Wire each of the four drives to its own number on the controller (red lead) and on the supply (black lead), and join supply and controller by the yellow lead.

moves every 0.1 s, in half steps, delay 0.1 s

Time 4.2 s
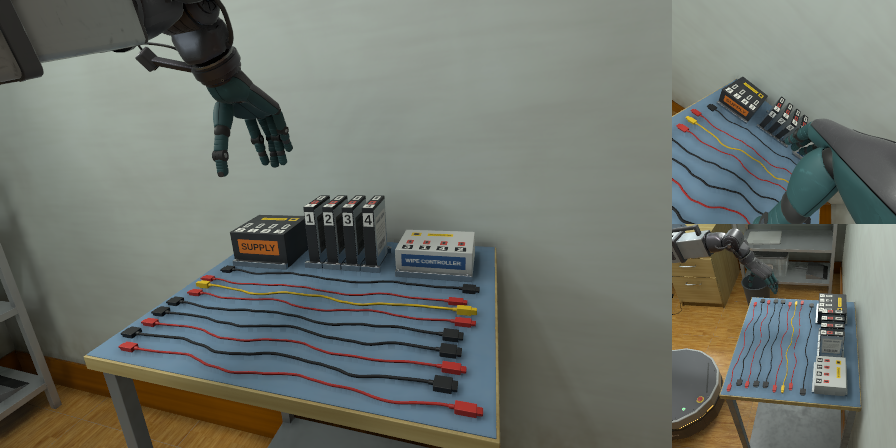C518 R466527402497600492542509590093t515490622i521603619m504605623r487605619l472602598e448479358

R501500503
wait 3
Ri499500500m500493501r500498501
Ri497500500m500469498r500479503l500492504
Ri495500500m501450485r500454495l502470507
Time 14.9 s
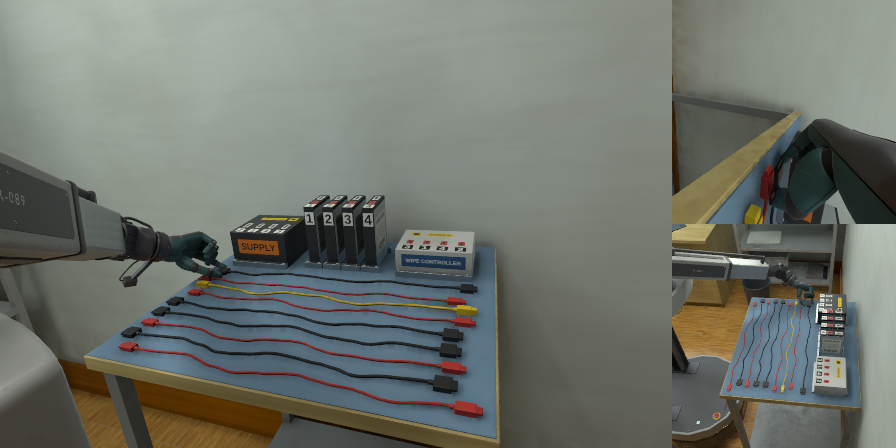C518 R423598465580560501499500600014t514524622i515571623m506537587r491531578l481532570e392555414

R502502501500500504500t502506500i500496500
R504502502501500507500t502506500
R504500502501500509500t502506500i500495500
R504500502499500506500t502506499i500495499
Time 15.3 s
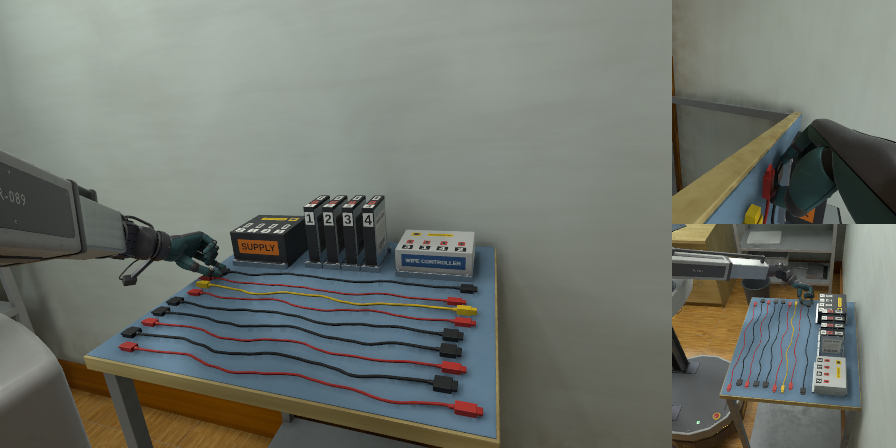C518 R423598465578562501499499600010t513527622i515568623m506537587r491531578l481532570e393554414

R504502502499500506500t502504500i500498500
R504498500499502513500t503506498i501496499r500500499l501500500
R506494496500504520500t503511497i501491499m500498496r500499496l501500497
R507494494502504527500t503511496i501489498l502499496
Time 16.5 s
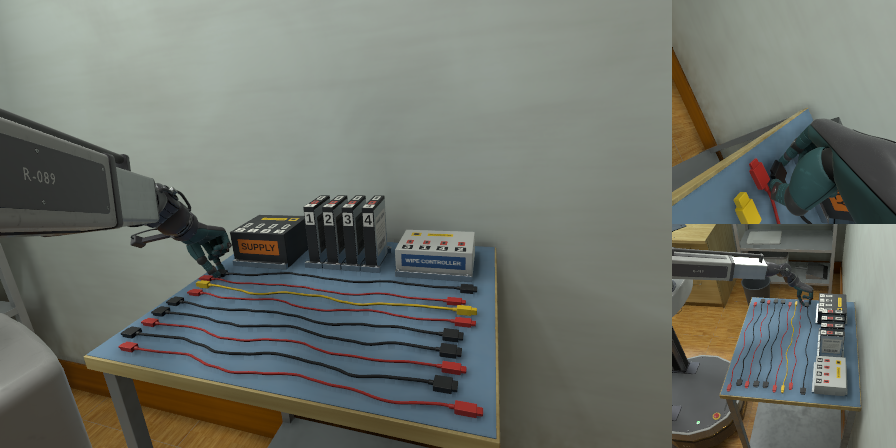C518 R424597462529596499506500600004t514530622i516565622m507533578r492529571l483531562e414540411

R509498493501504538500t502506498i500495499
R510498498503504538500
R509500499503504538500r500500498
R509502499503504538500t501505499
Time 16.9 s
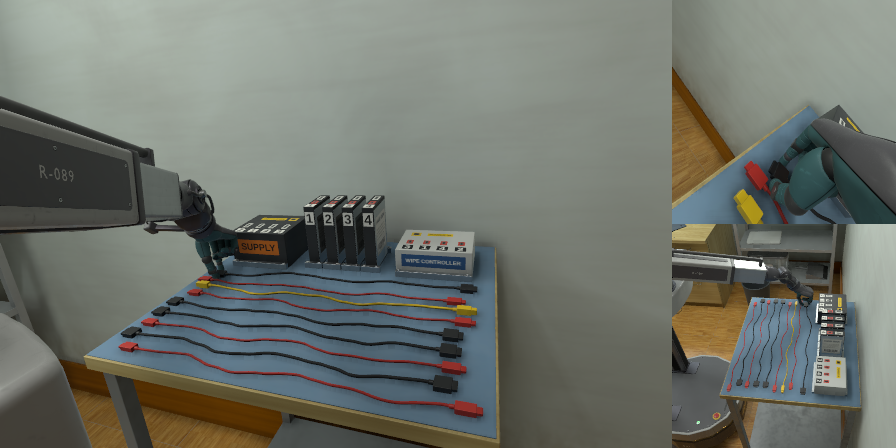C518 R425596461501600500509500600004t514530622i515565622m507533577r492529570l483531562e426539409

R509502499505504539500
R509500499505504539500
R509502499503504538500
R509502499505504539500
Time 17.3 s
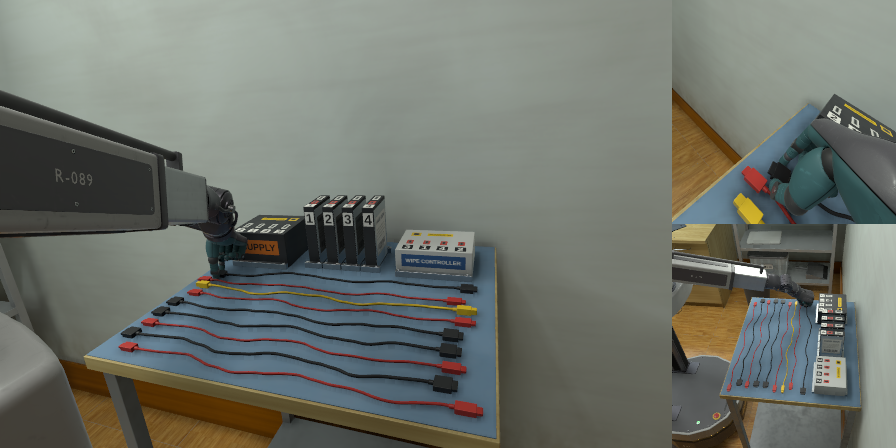C518 R425597461469595504512500599004t515530622i515565622m507533577r492529570l483531562e440542408

R507502499505504539500
R507504499505504539500
R506504501505504539500r500500497l500501500
R507504499505502539500t501506498
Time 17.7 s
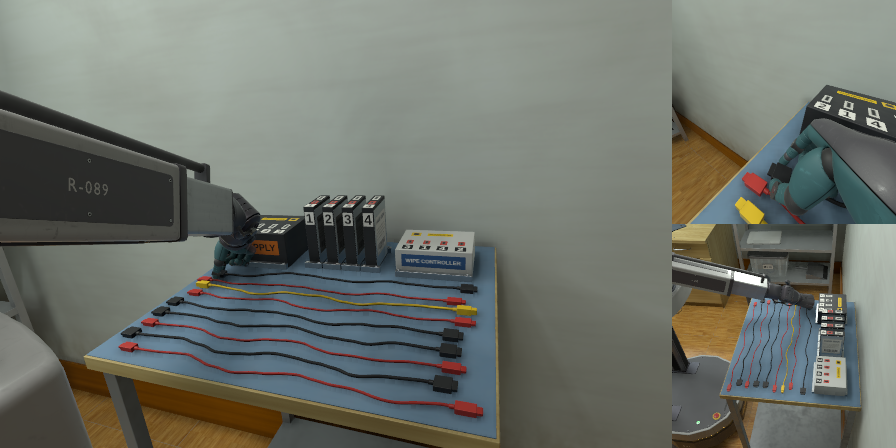C518 R426597461446584508514500599004t515530622i515565622m507533577r492529570l483531562e448547406

R507504499507502535500t501505499r500500498
R504502500504502521500t501507498i501494499m500500499r500500498
R504500502t501505499i501495500l501500501
Rr500500499
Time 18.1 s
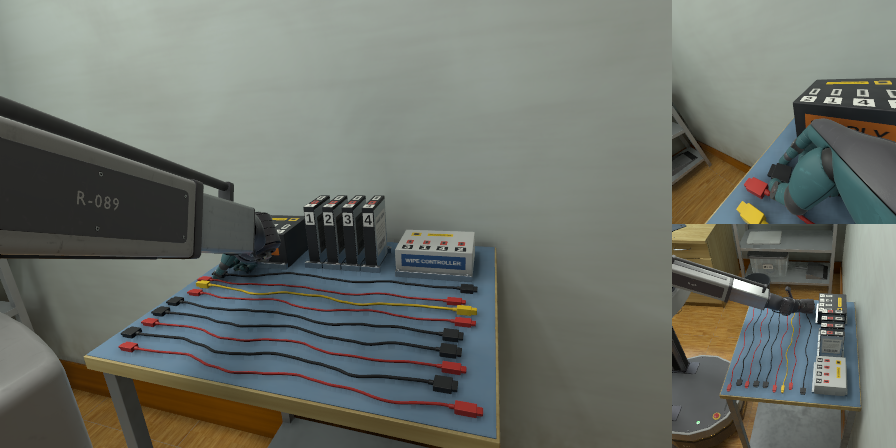C518 R426597461428569512516500599004t515530622i515565622m507534576r492529569l483531561e455555405

hold
Rm500500501
hold
R500500500499500502500
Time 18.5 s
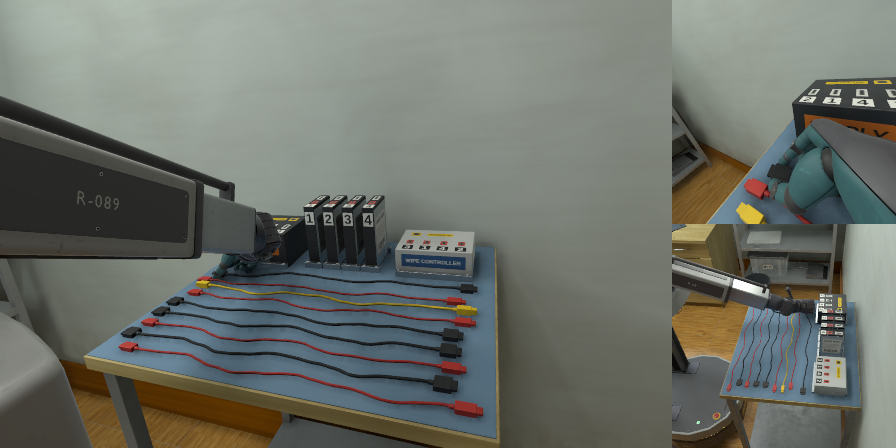C518 R426597461428569512516500599004t515530622i516565623m507533576r492529569l483531561e455555405

R498502499
hold
Rt500507498i500494499
hold
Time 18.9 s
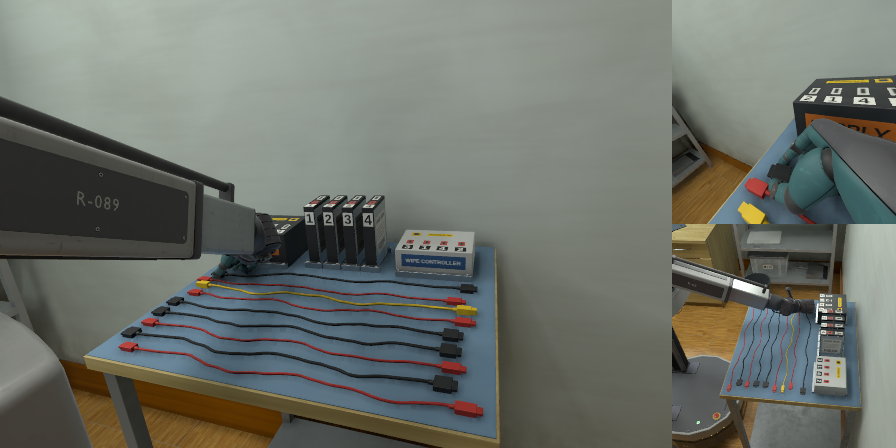C518 R426597461428568511516500599004t515530622i516565623m507533577r492529569l483531561e455555405

hold
hold
Rt500503499i500498500m500500502r499500501l500500502
Rt500496500i500504500m500501503r499500504l500501506
Rt500491500i500509500m500503505r500500506l499501505
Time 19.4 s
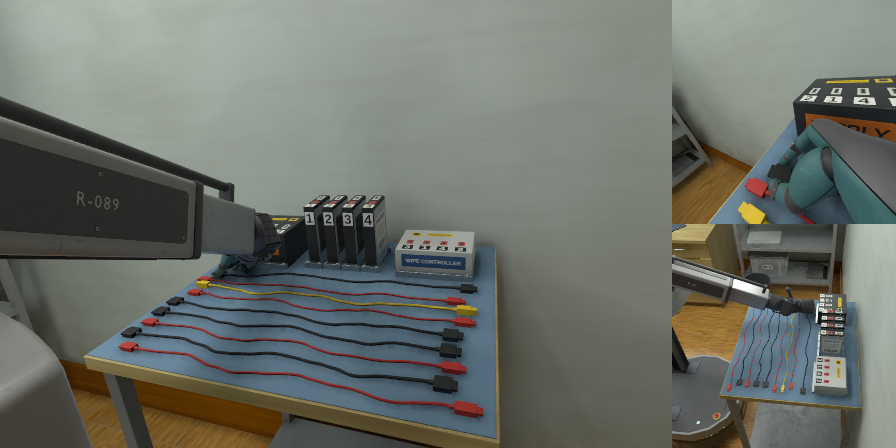C518 R426597461428568511516500599004t515530622i515565623m507533577r492529569l483531561e455555405

Rt500490500i500510500m500503505r500500505l500501507
Rt500491500i500507500m499502507r500501503
Rt500494500i500503500m500501502r500501502l500501504
Rt500498500m500500502r500501501
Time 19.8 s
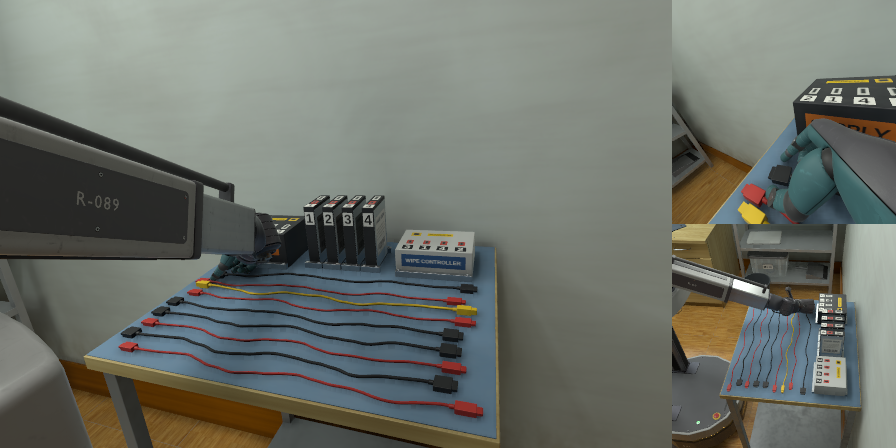C518 R426597461428568511516500599021t515520622i515575623m506536585r492530577l482532569e455555405

Rt500501500m500500501r500501501
Rl500500501
Rm500500501
Rm500500501
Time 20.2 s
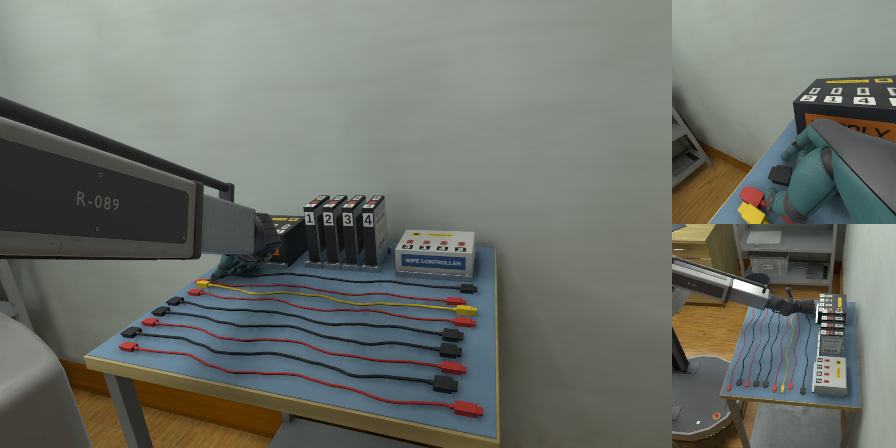C518 R426597461428568511516500599021t515519622i515576623m506537586r492531578l482533570e455555405

R502496501
R502478501501500498500
R502460501500500496500
R497466501497500486500
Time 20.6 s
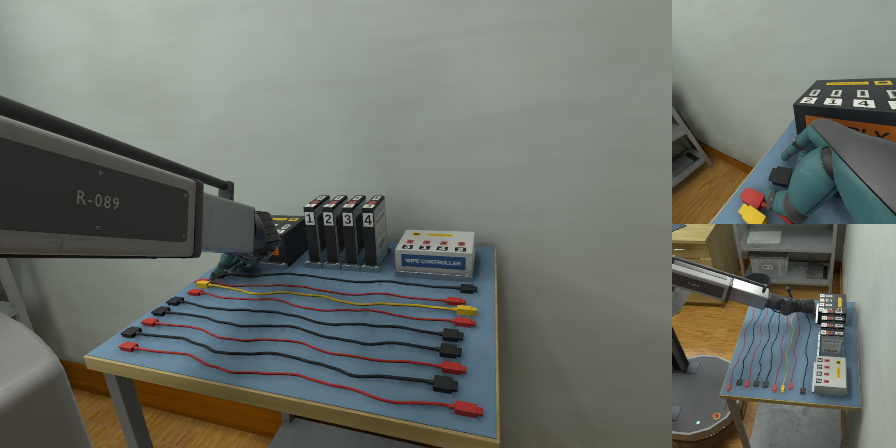C518 R426595461428569512516500599021t515520622i515576623m506536587r492531578l482532570e455553405

R494480504498498473500
R493490506499498467500
R491492505498498464500
R492494503496498463500
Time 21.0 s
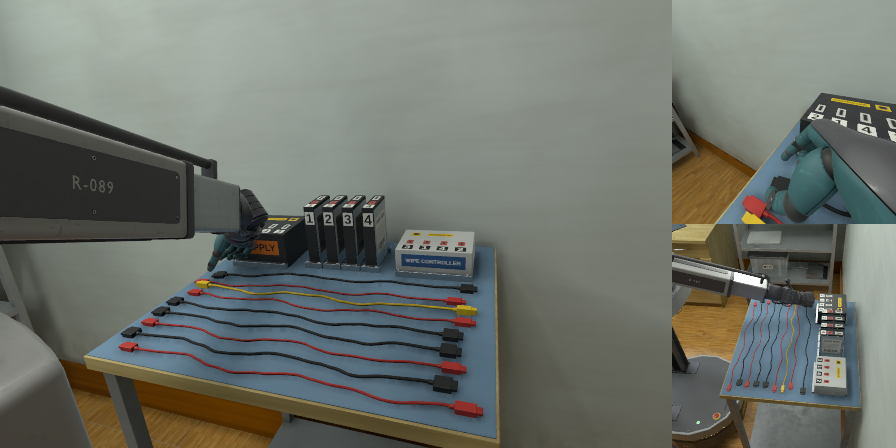C518 R425590462441580510515499599021t515520622i515576623m506536587r492531578l482532570e449544406

R490494502496498463500
R491494505498496464500
R492496503498496464500
R492496503497498462500
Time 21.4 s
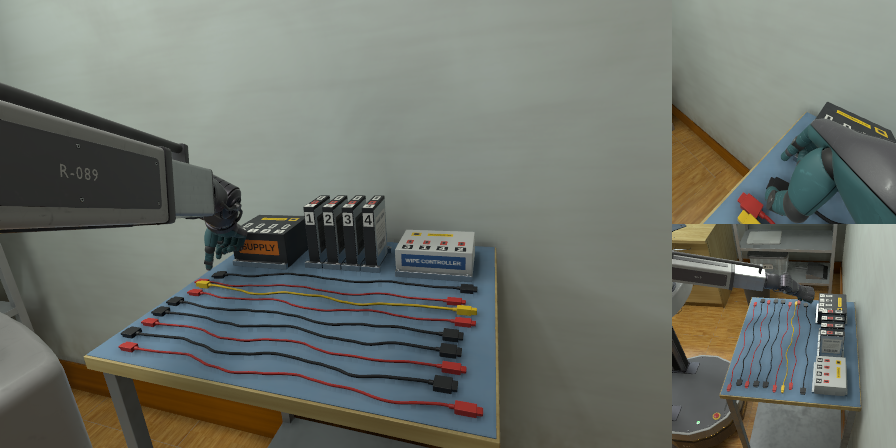C518 R423589462469595507512497599021t515520622i515576623m506536587r492531578l482532570e436536407

R489496504497498462500
R489498504498498464500
R492498503498498464500
R492498503496496463500
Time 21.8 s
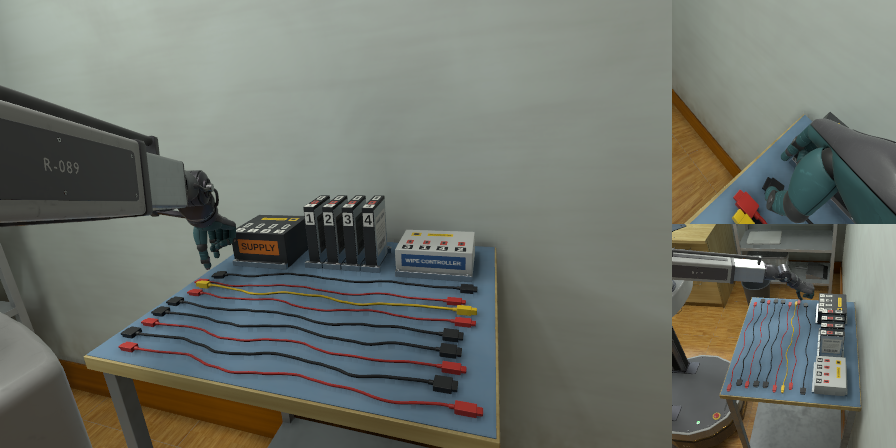C518 R422589463496600505509496599021t515520622i515575623m506536587r492531578l482532570e424533409

R492498503496496463500
R492498503498498464500
R492498503499498462500
R491500505497498462500
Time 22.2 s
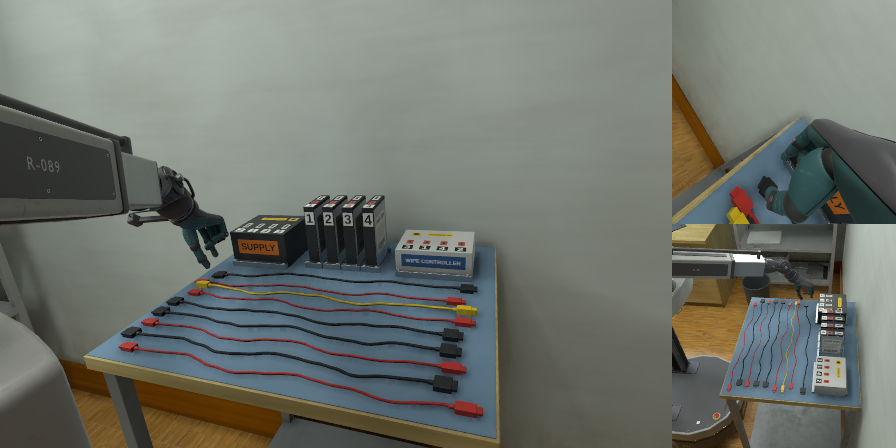C518 R420588464524597503506496600021t515520622i515575623m506536587r492531578l482532570e412534410

R491500505496496463500
R492500503496496463500
R492502503496498463500
R492502503498498464500
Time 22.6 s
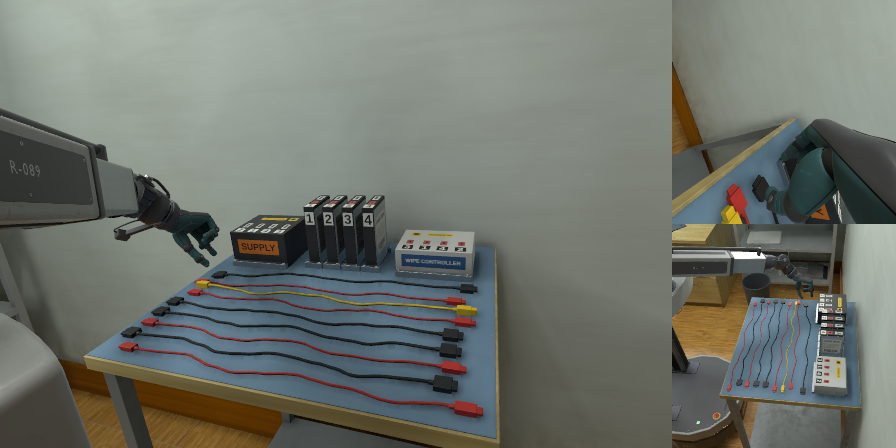C518 R419588464547588502503497600021t515520622i515575623m506536587r492531578l482532570e403536412

R492502503498498464500
R492502503496498463500
R492502503497498466500
R495502502497498472500
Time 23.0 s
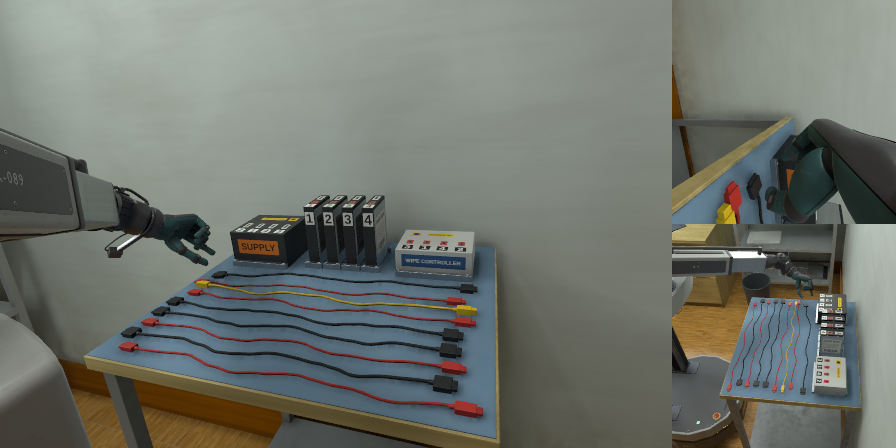C518 R418588465569572501501498600021t515520622i515575623m506536587r492531578l482532570e393542413

R499502502498498480500
R499502502498498488500
hold
R502500501500500500500
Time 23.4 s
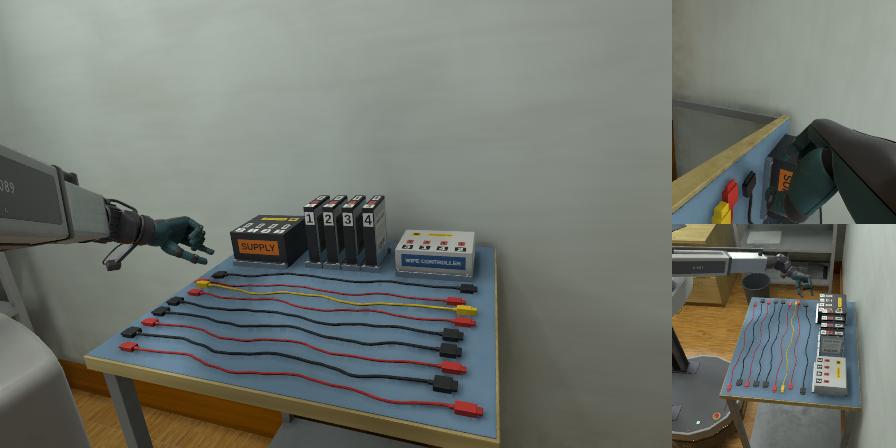C518 R417588465580560501499500600021t515520622i515575623m506536587r492531578l482532570e387546414

hold
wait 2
R521512492500510500500t500501500i500496500
R540526482500520500500t500504500
R545532482500522500500i500492499r500500499l501500500
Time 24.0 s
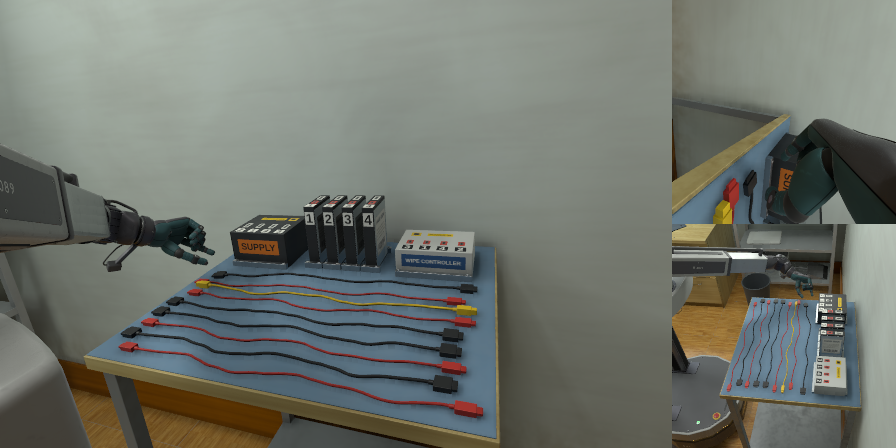C518 R419589464580560499502499600020t515520622i515575623m506536587r492531578l482532570e388547414

R538534483500518500500t500501500i500498500r499500500
R515530491500510500500
R494522499t500501500
R492514503
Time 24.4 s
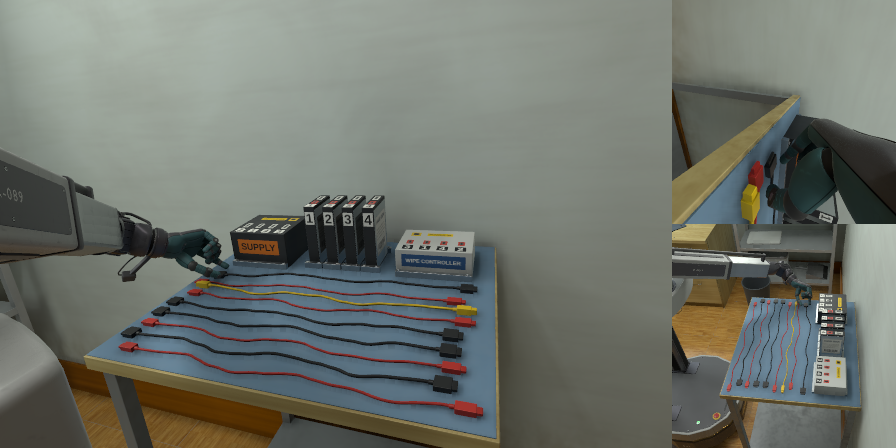C518 R425596461579560489514499599016t515522622i515571623m506536587r491531578l482532570e390555416

hold
R502500501
hold
Rt501501500
R502502501
R502504501
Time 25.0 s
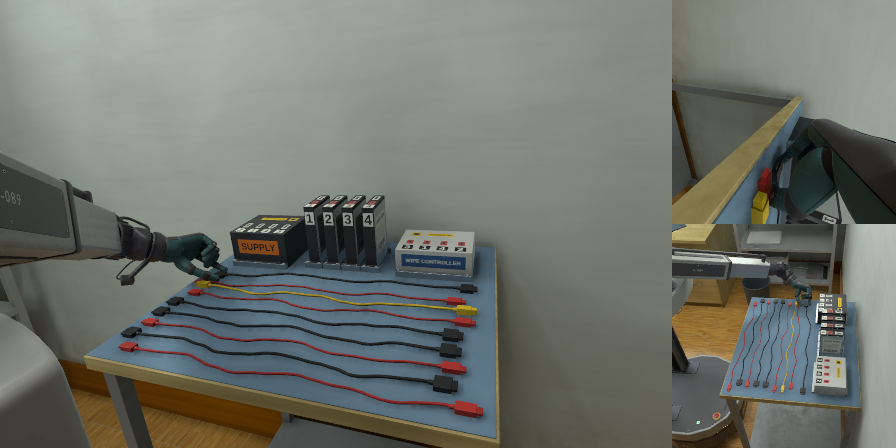C518 R424598461579560489514499599015t514523622i515571623m506536587r491531579l482532570e390555416

Rt501501500
hold
hold
R504502500500500504500t502504500i500493499
R504502500501500507500t502505500i501492499
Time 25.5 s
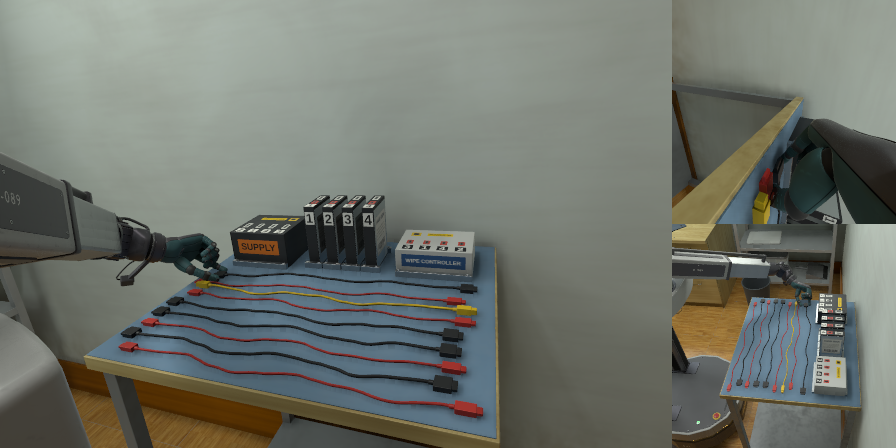C518 R424598461579560489515499599014t513524622i515571623m506536587r491531579l482532570e389555416

R504502502501500507500
R504500502501500507500t502505500i500498500
R502502501501500507500t502505500
R502502501501500507500t502505500
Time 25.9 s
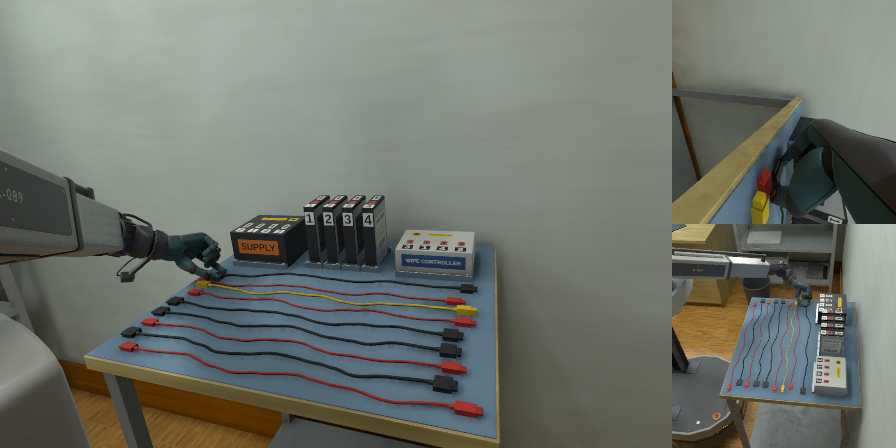C518 R424598461576564489515499599008t513527622i515565623m506536587r491531579l482532570e391554416

R504498500502500512500t503503499
R504496500503500519500t503507498i501495499m500499498r500499497l501500499
R506494501503500528500t503510497i501491498m500498496r501499496l501499496
R508494501506500533500t503505498i501495499m500498496l502499496
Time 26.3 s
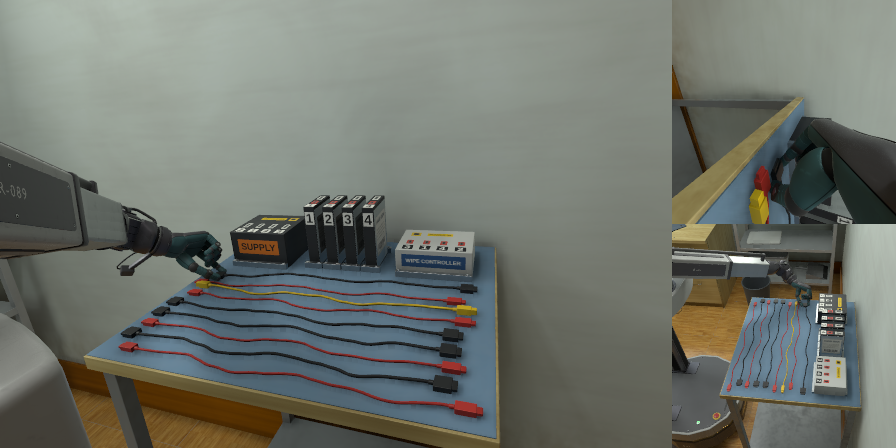C518 R425597461566575490515500599005t514529622i516564622m506536585r491531577l482532569e396549415

R506494501506500537500t502505499m500498496r500499496l502499496
R507494499506500537500t501504499m500498496r500499496l501499496
R509494499508500538500m500499496r500499496
R509496499507500540500m500499496r500499496l500500498
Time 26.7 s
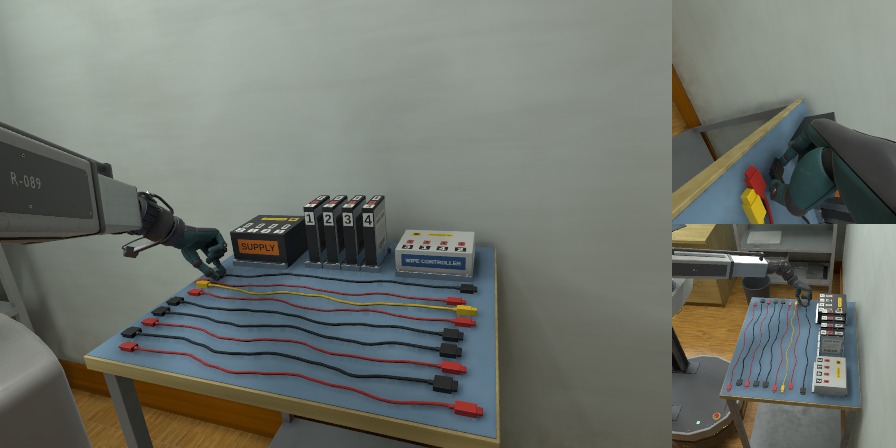C518 R425597461546589493515500599005t514529622i516565622m506534581r492530573l483531564e404543413

R509498499505500539500
R509498499506500537500m500500498r500500497
R509498499506500537500t500505499m500500498
R509500499506500537500m500500499r500500497
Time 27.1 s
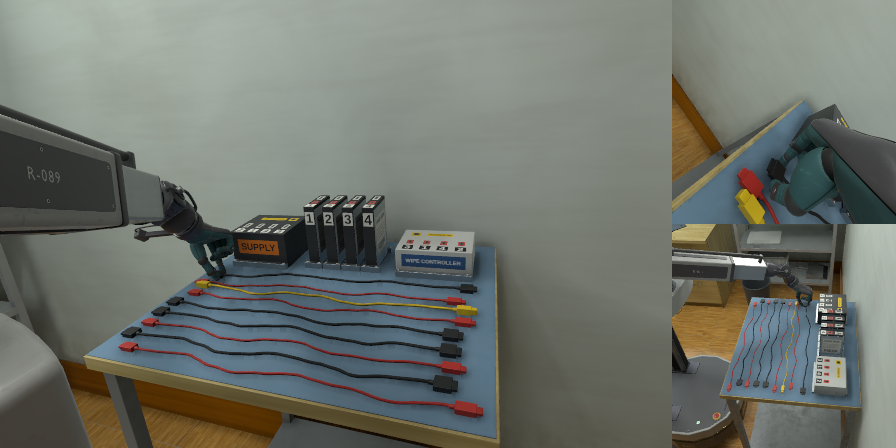C518 R425597461518598497515500599004t514529622i516565622m507533577r492529570l483531562e416539410

R509500499506500537500
R509500499506500537500
R509500499505500539500
R509500499505500539500
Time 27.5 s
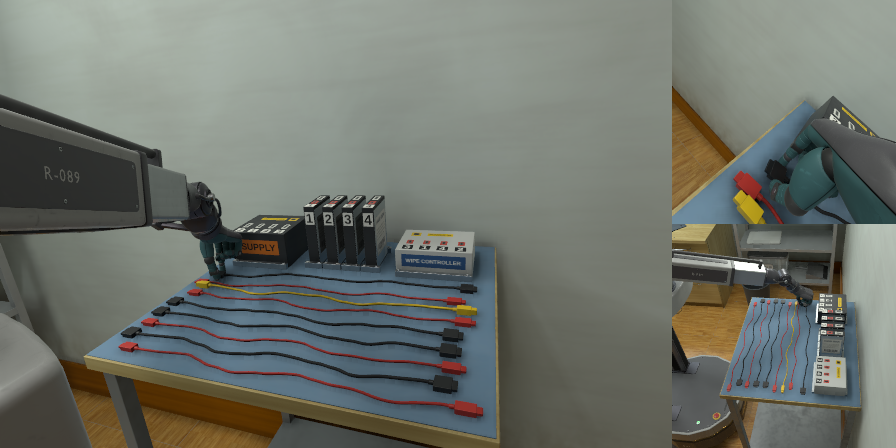C518 R426597461487599502515500599004t514529622i516565622m507533577r492529569l483531562e431540408

R509502499507500540500t501506498i501494499m500500499r500500497l501500500
R507502499507500540500t500505499i500495499m500500498l501500499
R507502499506500537500t500506498i500494499
R507504499506500537500t501507498i501492498m500499497r500500497l501500499
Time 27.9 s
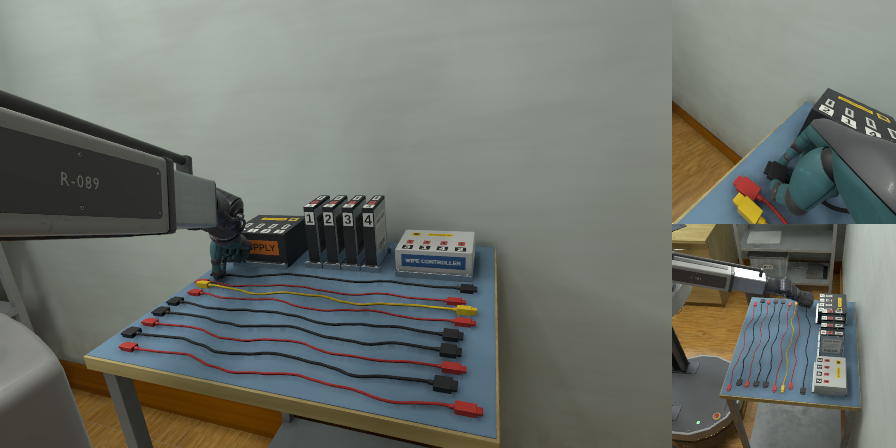C518 R426597460462592506515500599004t514529622i516565622m507533575r492529568l483531561e440543406

R508504501505500539500t501506499i501493499
R508504501505500539500t501507499i501492499r500500497
R506504501505500539500t500508498i501491499m500500498r499500497l501501499
R504504500507500535500t500507498i501492499
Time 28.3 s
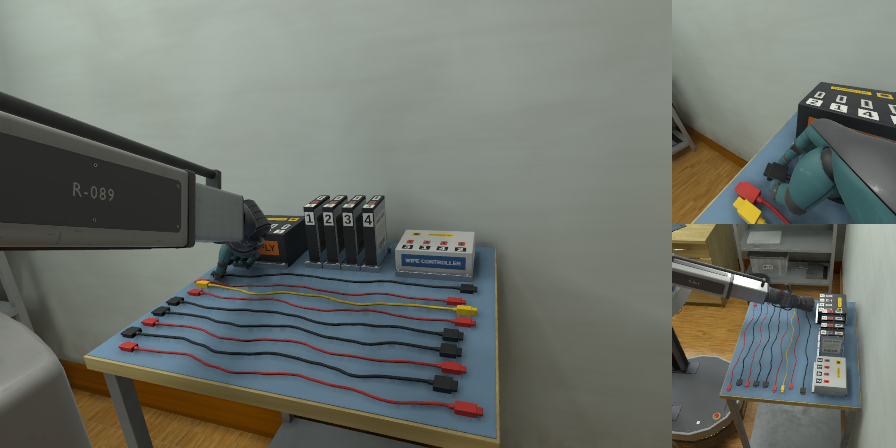C518 R427597461438578509515500599003t514529622i516564622m507532573r492529567l483530559e451549405

R504504500504500521500t500509497i501492498m500500498r499500497l500500499
R503502499501500509500t501508498i501494499
Rt500507498i501495499r500500498
Rt500504499i501496499m500500502r500501500l501500502
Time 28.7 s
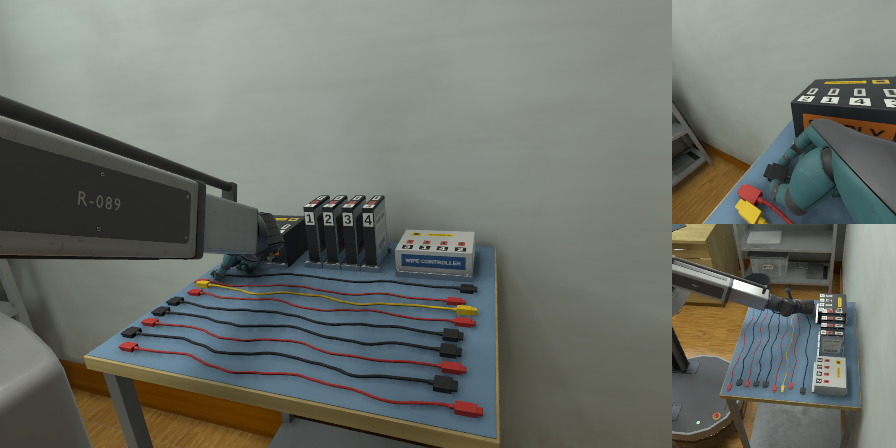C518 R427597460428568511515500599004t514529622i516564623m507533571r492529565l482531558e456555405

R502496501t500506499i501494499m500500503r500501501l501500503
R500472500t500508498i501491498m500500501r500501500l501500502
R502446501499500497500m500500499r500500498l501500500
R512428503497502488500m500500498l501500499
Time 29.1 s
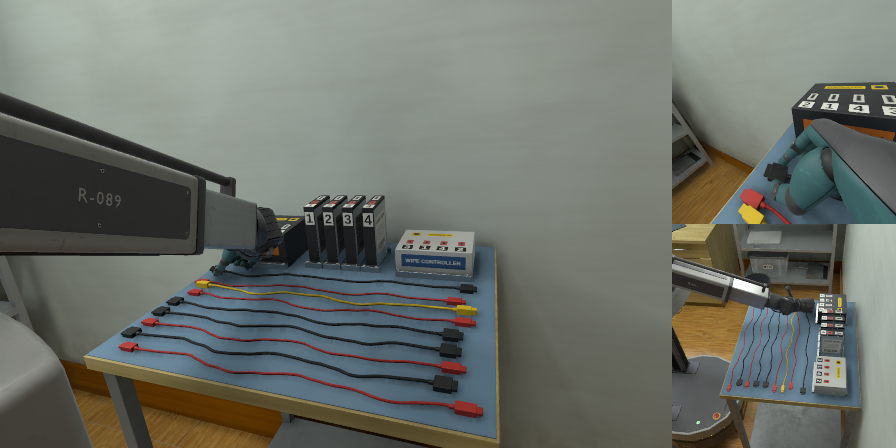C518 R427593460428568511515500599003t513529622i516564622m507533573r492530566l483531559e456553405

R519420506494504478500t501510497i501490498m500500498
R525424508493506471500t501509497i501491498m500500498r500500498l501501499
R528434510493506466500t502511497i502489498
R531440509493506465500t502513496i502487497
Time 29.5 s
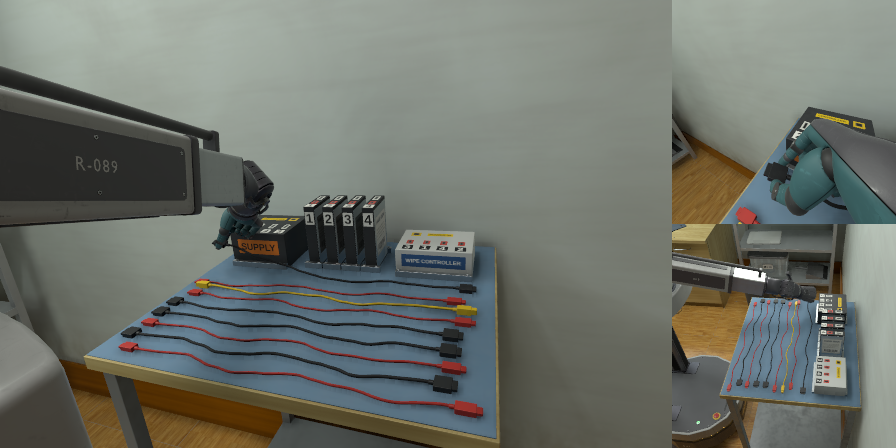C518 R432577462442581510519502598003t513530622i516564622m507533571r492529564l483531557e454534405

R531440509493506465500t502515495i502485496
R530440511492506464500t502517494i502483495
R530442511492508464500t503519493i503481494
R533448514492508464500t503520492i503480494
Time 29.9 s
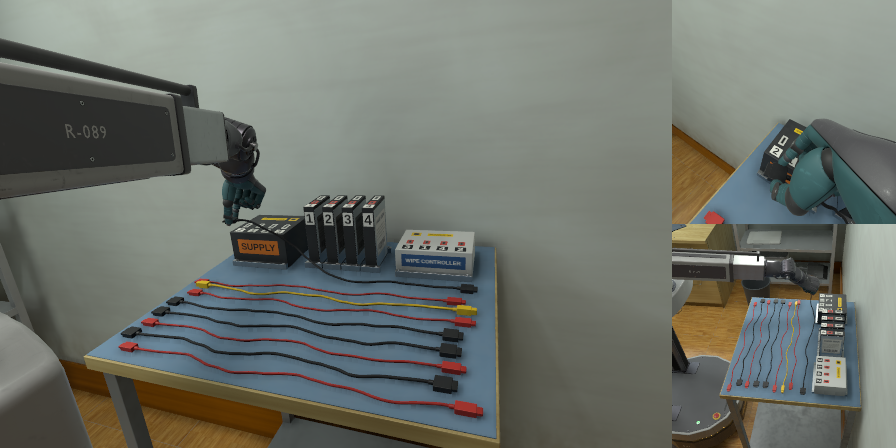C518 R439564464467594507524501597003t513530622i516563622m507533570r493529564l483531557e449516407

R538456518492506464500
R544466523492504464500t503520493
R549476528490504463500
R553486534490506463500
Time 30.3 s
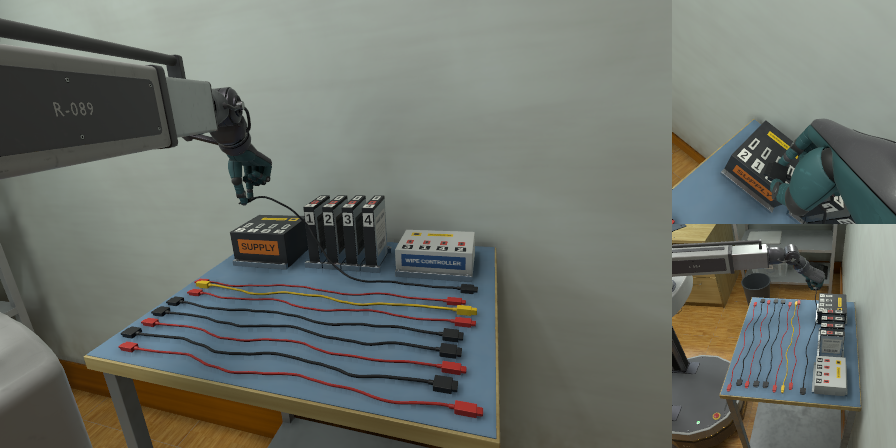C518 R449555468493600502529500596002t513530621i516564622m507533570r493529564l483531557e445505413

R556494537489506465500
R555498539489506465500
R550504535490504463500
R537516526487504464500
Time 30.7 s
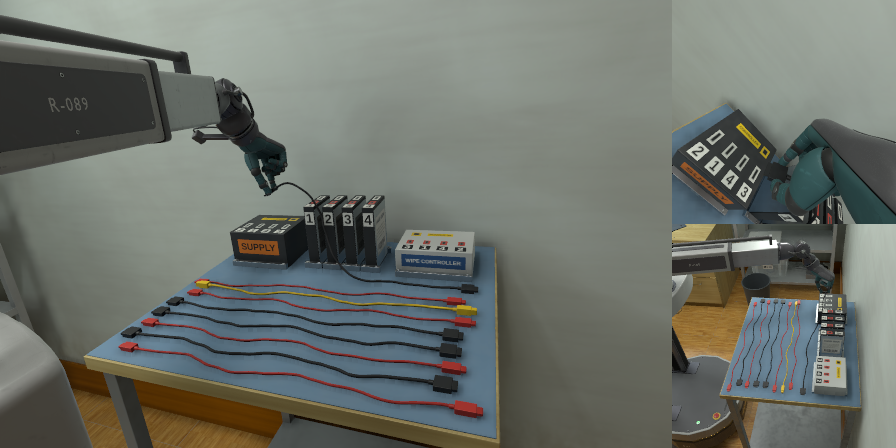C518 R461553475520598494533499594002t513530622i516563622m507533570r493529564l483531557e443503425

R519528517487504464500
R505538509485504463500
R498540504484502465500
R497540503484502465500
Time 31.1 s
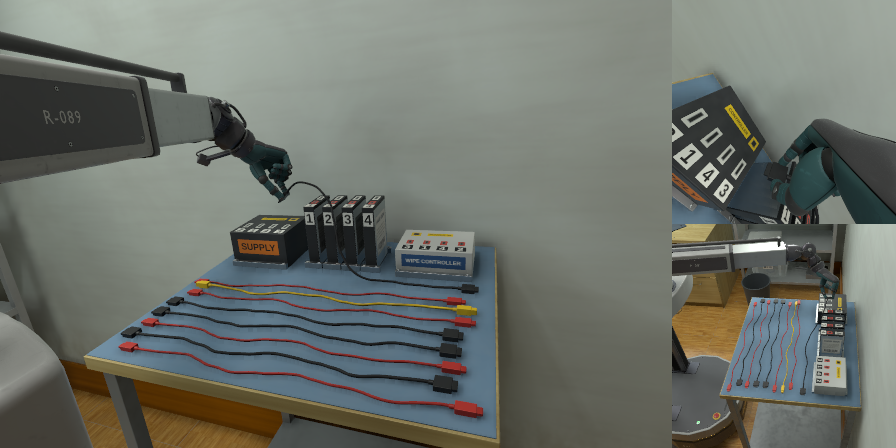C518 R465559478545587483536500593002t513530622i516563622m507533570r493529564l483531557e436510434

R497540503486504466500t502513496i502486497m500500499
R497540503486504468500t502508498i501492498r499499498
R497538503487502470500
R499528502491502476500
